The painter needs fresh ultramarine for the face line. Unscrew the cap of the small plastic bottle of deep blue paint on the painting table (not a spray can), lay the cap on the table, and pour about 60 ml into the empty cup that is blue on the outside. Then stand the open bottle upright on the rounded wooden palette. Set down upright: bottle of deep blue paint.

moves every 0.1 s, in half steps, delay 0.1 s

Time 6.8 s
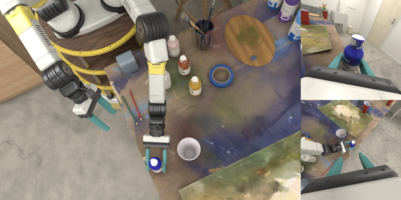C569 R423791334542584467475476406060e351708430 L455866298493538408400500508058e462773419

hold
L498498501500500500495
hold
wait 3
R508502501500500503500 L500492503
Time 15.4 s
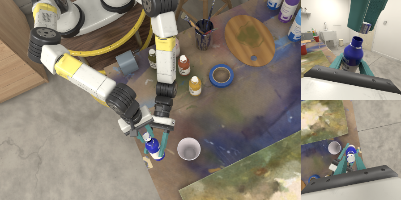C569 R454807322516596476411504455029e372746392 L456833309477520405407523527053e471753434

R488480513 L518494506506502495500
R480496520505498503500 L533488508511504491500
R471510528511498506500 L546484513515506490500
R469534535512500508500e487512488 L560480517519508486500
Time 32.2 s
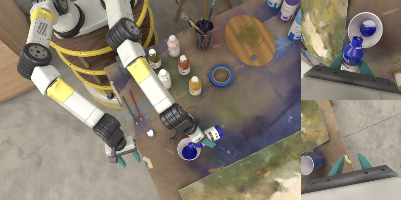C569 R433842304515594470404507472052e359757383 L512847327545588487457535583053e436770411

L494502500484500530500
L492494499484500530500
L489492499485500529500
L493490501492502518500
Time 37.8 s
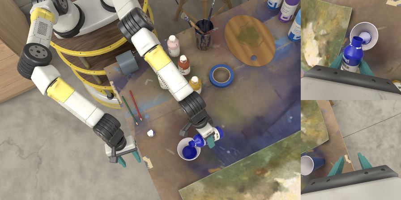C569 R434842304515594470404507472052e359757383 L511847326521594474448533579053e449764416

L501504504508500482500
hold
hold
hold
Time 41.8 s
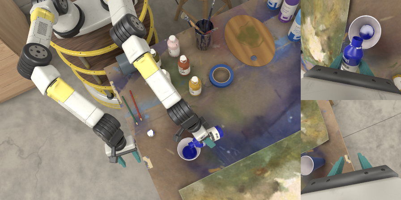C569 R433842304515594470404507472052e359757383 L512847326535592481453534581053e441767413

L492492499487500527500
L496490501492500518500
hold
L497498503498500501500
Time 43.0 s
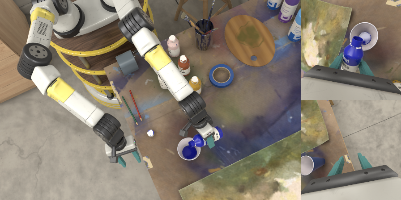C569 R434842304515594470404507472052e359757383 L510847325520594474448533579053e449764416

R505498509496498498504 L501496507498500504500
R516498518490498498514 L504496510497498508500
R527500532483498496500 L506494516492498515500
R541502544478496493528 L506494519489498520500
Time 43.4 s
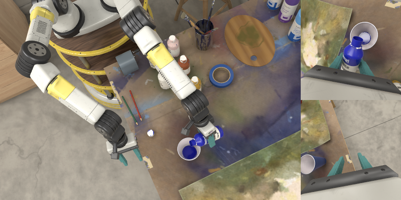C569 R435842305516593467404506471052e359755384 L511846326517595473446532578053e451763417

R550500555471492491500 L508492525487496527500
R556500562468492491515e540448540 L509492526486494530500
R563504564468492491500e555460540 L511492528486494533500
R566508562468492491508e563480530 L511494528485494534500
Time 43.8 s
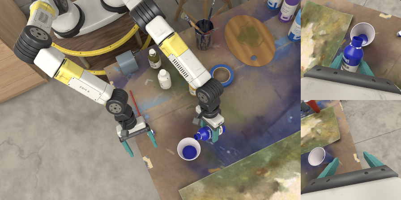C569 R447842318525581447407505465093e364743391 L513845331498593463437527573053e460759423

R572510556468494491500e559506513 L511498528483494533500
R580512550468494491506e556532497 L509504529485494532500
R585516540470494489500 L509514526485494532500
R587520533472494489503 L509520526483494533500
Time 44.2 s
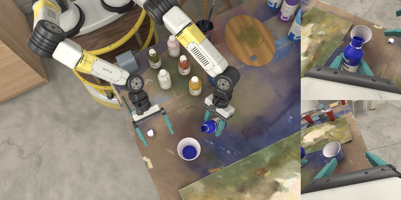C569 R461845328532567433409503459107e376742395 L515845336480586454429520567053e472759431

R579524521477494491500 L511524528483494533500
R567528508479494494500 L511522528485496532500
R551532495486496496500 L510518523488496529500
R538530489492498497500 L509514519488496523500
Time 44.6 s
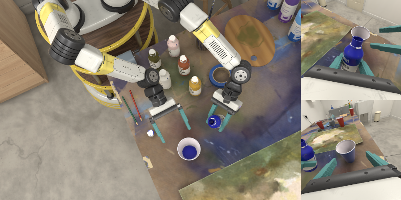C569 R481852333539552424411500455110e389754394 L518851342461572442422508562053e485767438

R522520486495500497500 L503510516492496518500
R513512491 L501506510494498511500
R505506496 L498502504
hold
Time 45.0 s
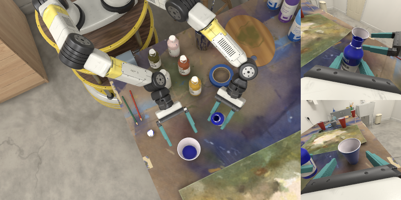C569 R486856330540549422411500455110e395762393 L520854345454563437420502560053e491774442

hold
hold
hold
hold
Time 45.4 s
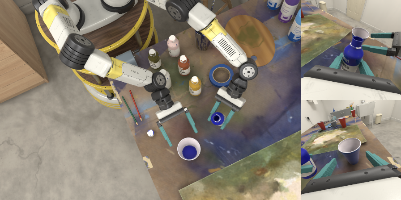C569 R486856330540549422411500455110e395763393 L520854345454563437420502560053e491774442

R494498500 L494496500501500502500
R493498498
hold
hold
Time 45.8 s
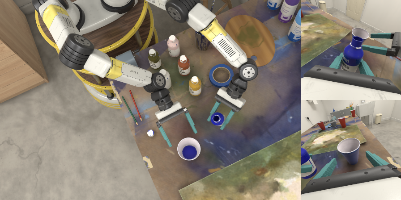C569 R485856330540549422411500455110e395763393 L520853344454563438420501560053e491774442

L496498501
hold
hold
hold
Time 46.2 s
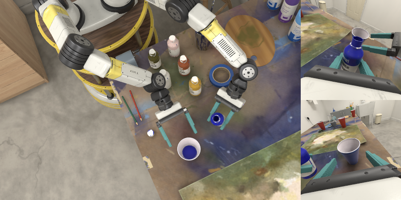C569 R485856330540549422411500455110e395763393 L519854344454563438420501560053e491774442

hold
hold
hold
hold
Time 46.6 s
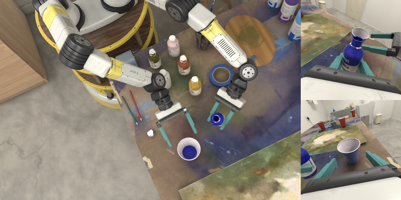C569 R485856330540549422411500455110e395763393 L519854344454563438420501560053e491774442

R502500496
R504504489500500500497
R507510481e505528490
R512514474 L497498503
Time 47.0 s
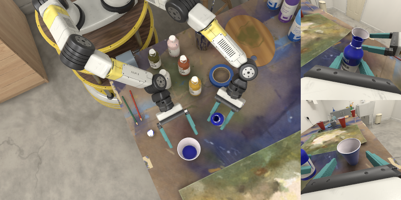C569 R486857328540549422411500455110e395764393 L519854344454563438420501560053e491774442

R517520464
R520522462499498498500
R519524460499498498497
R517520464
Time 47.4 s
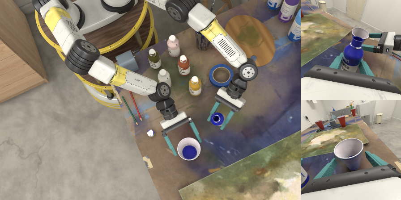C569 R491862320540548422411500454104e398771391 L520854344454563438420501560053e491774442

R514516470500500500497
R510514475
R507508483500500500497
R503504492
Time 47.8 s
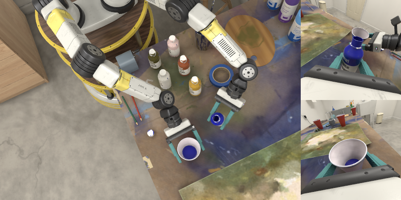C569 R494866314540549422411500454101e401779391 L519854344454563438420501560053e491774442

R500500497499500498497
hold
hold
R498498501500500500497
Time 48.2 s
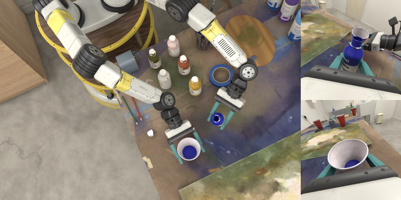C569 R495867312540548422411500454095e402780392 L519854344454563438420501560053e491774442

hold
R497498503500500500497
hold
R496498501500500500497
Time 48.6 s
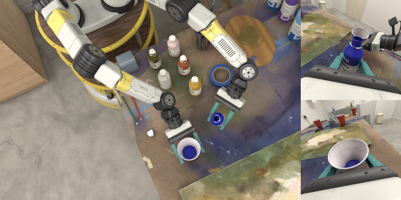C569 R495867312540548422411500454089e402780392 L519854344454563438420501560053e491774442

hold
R498498501500500500497
hold
R498498501500500500497
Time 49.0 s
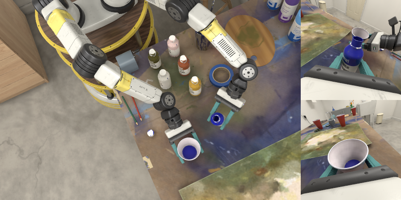C569 R495867312540548422411499454083e402780392 L519854344454563438420501560053e491774442

hold
R496498501500500500497
hold
hold
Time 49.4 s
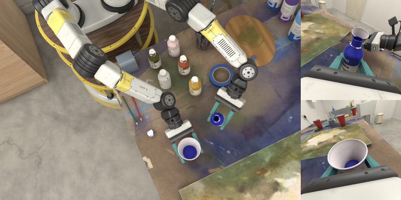C569 R495867312540548422411499454079e402780392 L519854344454563438420501560053e491774442

hold
R498492501
R498484501
R502468506498496501500
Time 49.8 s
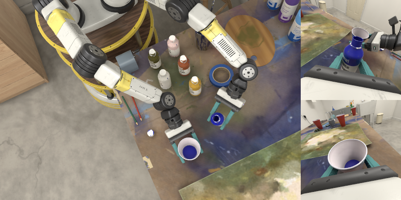C569 R495866312540549422411499454078e402780392 L520854344454563438420501560053e491774442

R506456510497494503500e494478502
R515440514495492504500e497468505
R520434520495488507500e500460513
R525430523494484511500e504456517
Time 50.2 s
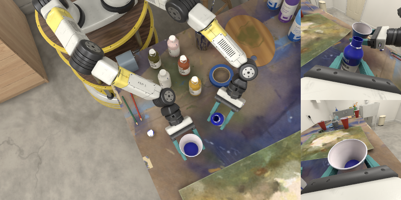C569 R498856315543548423414496450078e401774392 L519854344454563438420501560053e491774442

R525434523492484512500e506462519
R523442520489484515500
R517452517487484516500
R513464512486486517500
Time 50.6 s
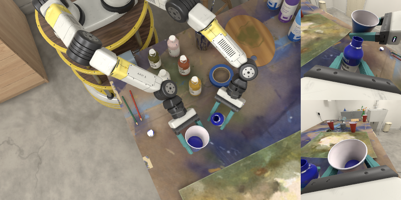C569 R502844319546547425420486441078e401764397 L519854344454563438420501560053e491774442

R509470508483488517500
R507474505482486519500
R507474505483486520500
R507476505484488519500
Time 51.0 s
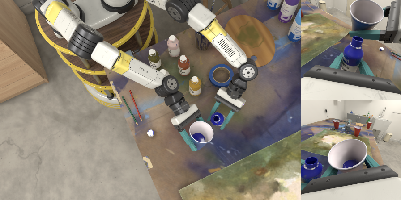C569 R506837320548544425432465436078e404759401 L520854344454563438420501560053e491774442

R508478506486490515500
R503486503489494509500
R500490503494496505500
hold
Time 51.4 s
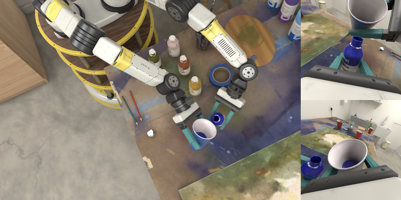C569 R508834321549542424440453435078e406757404 L519854344454563438420501560053e491774442

hold
hold
R498496501497500503500
R500494503494498505500
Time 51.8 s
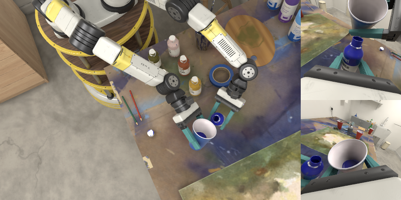C569 R507834321549542424441452435078e406757404 L519854344454563438420501560053e491774442

R501490504491498508500
R501488504486496512500
R505486506483494514500
R505486506480496517500
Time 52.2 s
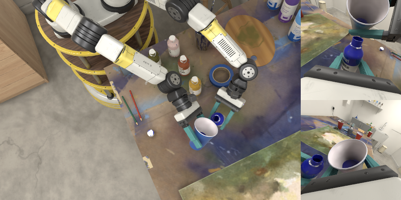C569 R508832322548540422446443438078e408757406 L520854344454563438420501560053e491774442

R505486506480496517500
R504486507482496516500e515512508
R501486504481496514500e514512507
R501488504482498513500
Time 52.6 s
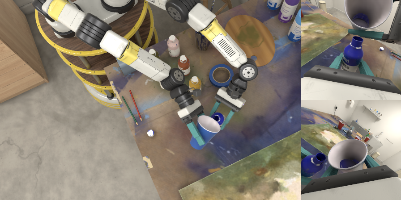C569 R510829323546534418456428446078e411757409 L519854344454563438420501560053e491774442

R501490504485500513500
R501488507486500512500
R498490504487500509500
R498490504488500508500
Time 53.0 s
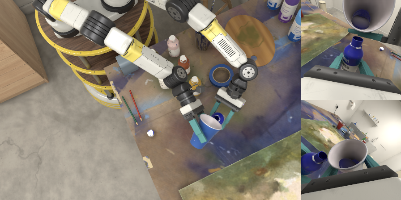C569 R511828323543528415464419455078e415758412 L520854344454563438420501560053e491774442

R497492503492500507500
R497494503495500504500
hold
hold
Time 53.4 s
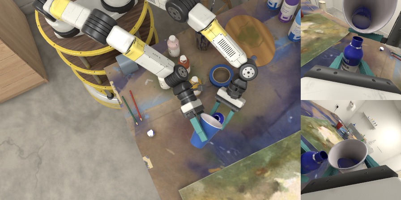C569 R511827324542526413467415459078e416758414 L519854344454563438420501560053e491774442

hold
hold
hold
hold
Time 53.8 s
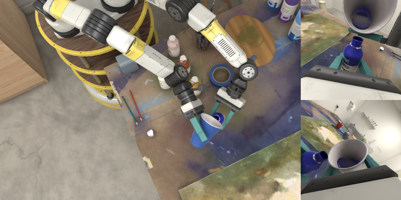C569 R511827324542526413467415459078e416758414 L520854344454563438420501560053e491774442

hold
hold
R498498501498500501500
R498496501
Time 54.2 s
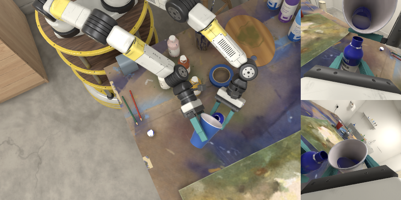C569 R511827324542526413467415459078e416758414 L519854344454563438420501560053e491774442

R497496503497500503500
R497496503495500504500
R500496503494500502500
R500494503494500502500
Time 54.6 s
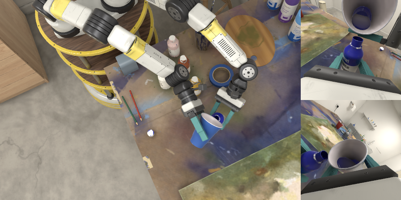C569 R511827324542525413469413461078e417758414 L519854344454563438420501560053e491774442

R497496503494500505500
R497494503494500505500
R498494501495500504500
R500494503495500504500
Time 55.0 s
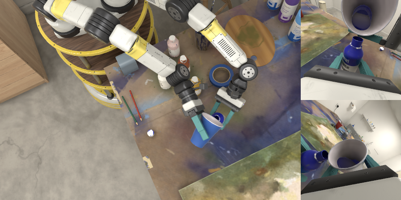C569 R512826324541522412472411465078e418759415 L519854344454563438420501560053e491774442

hold
R497496503496500501500
R496494501496500501500
R497494503497500503500
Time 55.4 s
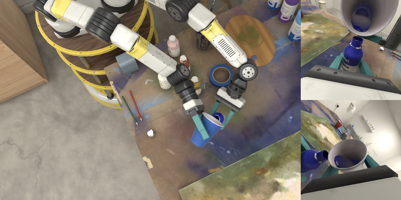C569 R512826324541520411474409467078e419760416 L519854344454563438420501560053e491774442

R498494501497500503500
hold
R496496501498500501500
hold
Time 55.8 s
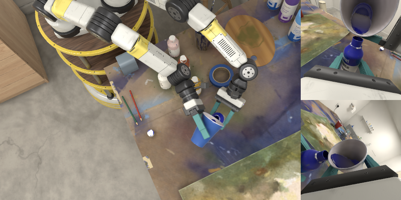C569 R512825324540519411475408469078e420760417 L520854344454563438420501560053e491774442

R497496503
hold
hold
hold
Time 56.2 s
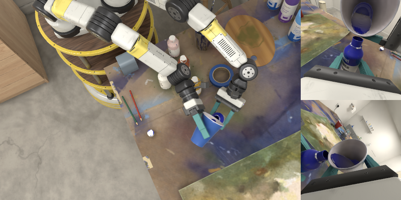C569 R512825325540519411476408469078e420760417 L519854344454563438420501560053e491774442

hold
hold
hold
hold
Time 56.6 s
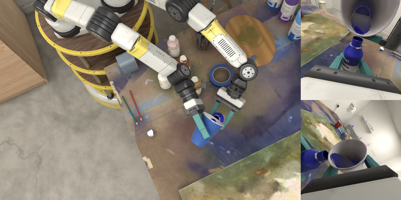C569 R512825325540519411476408469078e420760417 L519854344454563438420501560053e491774442

hold
hold
R497498500498500501500
R498496501496500501500
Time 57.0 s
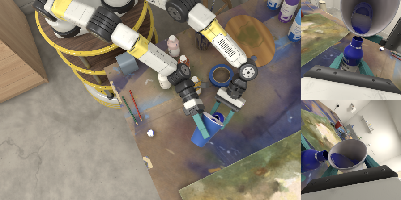C569 R512825325540519411476408469078e420760417 L519854344454563438420501560053e491774442

R498496501496500501500
R497496503497500503500
R497496503
R497496503498500501500
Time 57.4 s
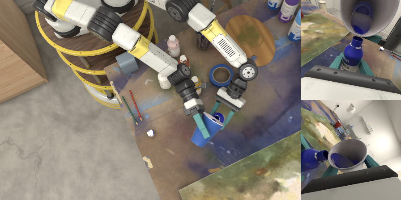C569 R512825325540518410477407472078e420760417 L519854344454563438420501560053e491774442

R498494501497500503500
hold
R497496503498500501500
R497496503498500501500
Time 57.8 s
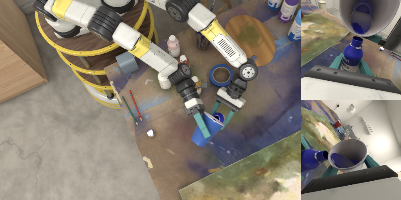C569 R513824325540517410478406473078e421760418 L520854344454563438420501560053e491774442

R497496503497500500500
R497496503497500500500
R496498501498500501500
R497496500498500501500
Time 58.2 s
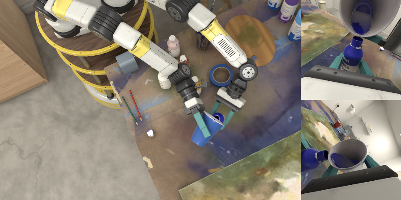C569 R513824325540516410479406474078e421761418 L519854344454563438420501560053e491774442

hold
R497496503
hold
hold
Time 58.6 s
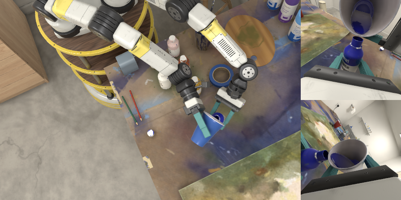C569 R512824325540516410480405475078e421761418 L519854344454563438420501560053e491774442

hold
R497498500498500501500
hold
R497496503
